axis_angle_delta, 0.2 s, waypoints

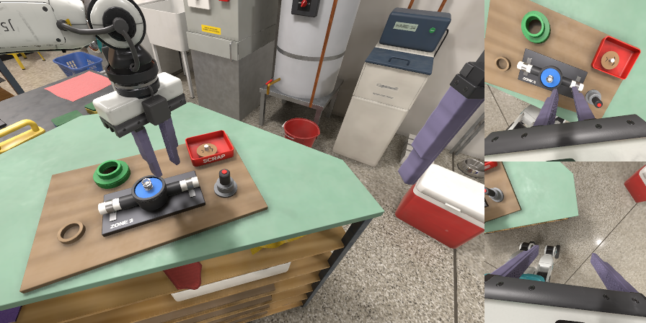R 356 -259 251, 0 0 -100, 0 -100 0, 128. L 466 187 127, 0 0 -100, 81 -58 0, 34. Base. Camera 151 6 456, 71 5 -70, 7 -100 0

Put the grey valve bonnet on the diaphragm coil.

right position: 0.0 0.0 0.0; rotation: 0.92 0.40 0.03 0.1
left position: 1.5 -4.9 -1.0; gripper: 4.2
base: 0.0 0.0 0.0
